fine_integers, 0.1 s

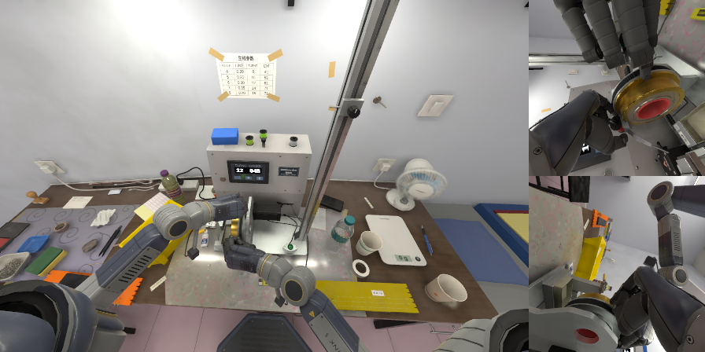R 352 111 959, 85 36 -38, -34 93 12, 0, tips 21 44 80, 18 45 123, 6 43 75, -10 40 66, -22 39 59. L 468 123 980, 74 0 -67, -5 100 -6, 22, tips 15 -22 124, 14 -74 125, 7 -43 76, -10 -40 66, -21 -39 59. Base. Head 3 46. Camera 113 6 1504, 70 3 -72, 5 -100 0
35181,11140,95865,-2664,19563,3503,0,2091,4359,8039,1792,4469,12337,580,4316,7480,-994,4017,6619,-2189,3901,5937,46778,12342,97963,-845,23028,-440,2154,1483,-2197,12404,1443,-7392,12545,650,-4309,7591,-967,-4042,6563,-2135,-3910,5938,0,0,0,504,7993

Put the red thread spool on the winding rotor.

35149,11138,95872,-2666,19548,3501,0,2115,4404,7989,1778,4587,12343,578,4315,7471,-969,4018,6692,-2190,3908,5939,44970,12245,99592,-910,23124,-305,2421,1465,-2194,12404,1373,-7894,12569,650,-4309,7491,-970,-4049,6530,-2124,-3889,5955,12,3,2,521,7995
